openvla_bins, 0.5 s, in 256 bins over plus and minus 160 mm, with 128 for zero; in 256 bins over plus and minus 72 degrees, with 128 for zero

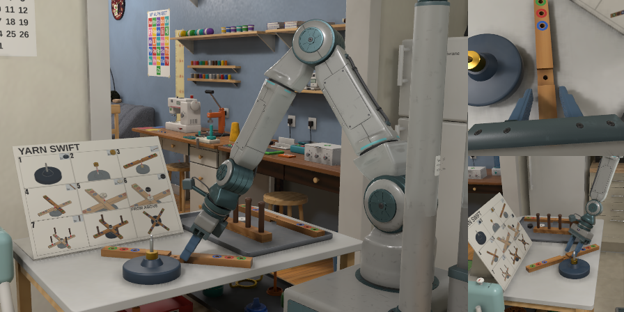R -110 231 1394, -50 81 29, 20 -22 96, 44. Camera 1310, 1 -99 -15

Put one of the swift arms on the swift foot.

128 135 130 122 128 129 103
